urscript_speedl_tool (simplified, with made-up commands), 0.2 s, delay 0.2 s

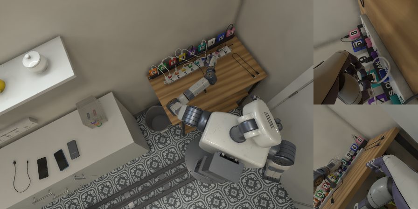R 484 1415 454, -92 -2 40, 40 -1 92, 96, tips 15 -12 123, 21 106 124, 4 106 125, -13 107 122, -28 104 102. L 193 1364 816, -52 37 77, -82 3 -57, 2, tips 18 -34 106, 18 -57 108, 7 -45 63, -10 -43 56, -22 -42 51. Base. Camera 2256, -13 94 32, 99 13 0

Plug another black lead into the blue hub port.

right: speedl(in_tool([0.000, 0.000, 0.000, 0.00, 0.00, 0.00]), a=5)
right: rq_move(0)
right: set_thumb([0.000, 0.000, 0.000])
right: set_index([0.000, 0.000, 0.000])
right: set_middle([0.000, 0.000, 0.000])
right: set_ring([0.000, 0.000, 0.000])
right: set_little([0.000, 0.000, 0.000])
left: speedl(in_tool([-0.005, -0.001, 0.012, 0.00, 0.00, 0.00]), a=5)
left: rq_move(254)
left: set_thumb([-0.002, -0.007, -0.004])
left: set_index([0.001, 0.005, 0.001])
left: set_middle([0.000, 0.000, 0.000])
left: set_ring([0.000, 0.000, 0.000])
left: set_little([0.000, 0.000, 0.000])
set_base([0.000, 0.000, 0.00])
